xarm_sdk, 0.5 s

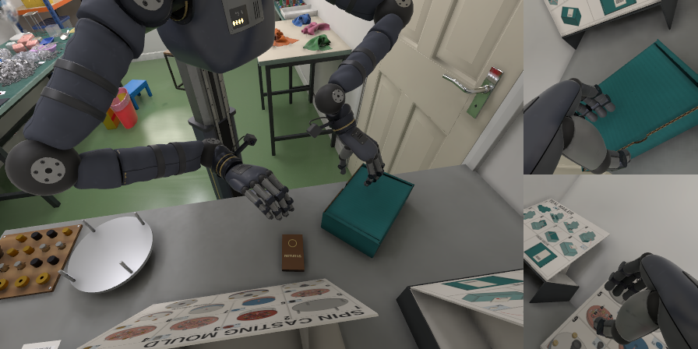R 396 -240 193, 76 -8 -64, 64 -7 77, 38, tips 15 20 125, 21 74 125, 4 74 126, -13 74 122, -28 76 109. L 456 17 112, 4 -1 -100, -100 1 -4, 56, tips 15 -11 125, 21 -82 125, 4 -82 125, -12 -82 121, -28 -84 109. Base. Camera 601 -492 634, -49 50 -71, 77 64 -9
right.set_servo_cartesian([395.9, -240.2, 192.6, 130.0, 0.1, 84.0])
right.set_gripper_position(340)
right.move_thumb(15.0, 20.1, 124.7)
right.move_index(20.8, 73.6, 125.0)
right.move_middle(4.3, 73.5, 125.6)
right.move_ring(-12.6, 74.1, 121.6)
right.move_little(-27.6, 76.2, 109.4)
left.set_servo_cartesian([456.4, 17.2, 111.7, -177.9, -0.3, -90.8])
left.set_gripper_position(493)
left.move_thumb(15.0, -11.3, 124.5)
left.move_index(20.8, -82.0, 125.1)
left.move_middle(3.8, -81.9, 125.1)
left.move_ring(-12.5, -82.0, 121.5)
left.move_little(-27.6, -84.3, 109.2)
base.move(0.0, 0.0, 0.0)

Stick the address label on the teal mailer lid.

right.set_servo_cartesian([395.3, -240.7, 192.7, 130.0, 0.1, 84.0])
right.set_gripper_position(341)
right.move_thumb(15.1, 20.2, 124.7)
right.move_index(20.8, 74.2, 125.5)
right.move_ring(-12.6, 73.9, 121.7)
right.move_little(-26.8, 75.7, 109.4)
left.set_servo_cartesian([456.6, 16.3, 111.3, -177.9, -0.3, -90.8])
left.set_gripper_position(491)
left.move_thumb(15.0, -11.4, 124.6)
left.move_index(21.3, -82.4, 125.7)
left.move_middle(4.4, -82.2, 125.0)
left.move_ring(-12.4, -81.9, 121.5)
left.move_little(-27.5, -84.5, 109.1)
base.move(0.0, 0.0, -9.4)
